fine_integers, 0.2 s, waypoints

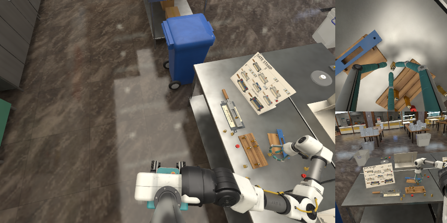R 242 -763 900, -1 0 -100, -39 92 0, 30, tips 0 -21 200, 18 11 200, -18 10 200. Base. Camera 34 -12 1996, 42 2 -91, 4 -100 -1
24195,-76271,89982,6305,-30715,-22,2968,0,-2144,19950,1836,1075,19963,-1827,1037,19966,0,0,0

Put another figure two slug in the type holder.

24131,-76255,88730,6396,-30720,-17,2966,0,-2153,19951,1820,1078,19968,-1850,1054,19972,3,-4,0
